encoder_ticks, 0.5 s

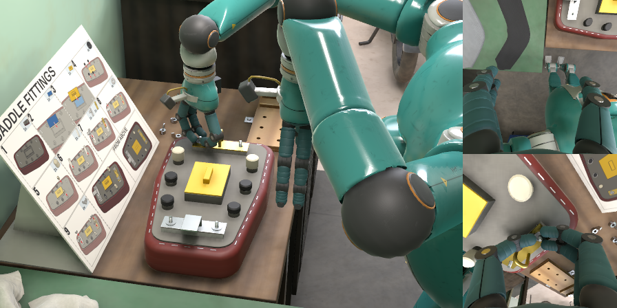R joints 107 51 -81 92 -83 84 -73, 517 -105 77, 0 0 -100, 73 -68 0, 5, tips 0 -14 129, 12 8 130, -12 9 130. L joints 121 93 -58 128 -50 106 -19, 301 250 291, 0 0 -100, 0 -100 0, 126, tips 0 75 145, 12 -74 147, -12 -74 147. Torso joints 439. Base. Camera 239 1149 912, 14 -82 -56, -98 -18 1
3269,2629,1126,3099,1106,3007,1216,5,0,-14,129,12,8,130,-12,9,130,3424,3111,1388,3508,1483,3252,1829,126,0,75,145,12,-74,147,-12,-74,147,439,0,0,2048

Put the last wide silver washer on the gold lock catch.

3281,2638,1134,3102,1118,3021,1220,22,0,-20,129,12,19,130,-12,19,130,3425,3111,1388,3508,1484,3252,1830,126,0,75,145,12,-74,147,-12,-74,147,439,0,0,2048
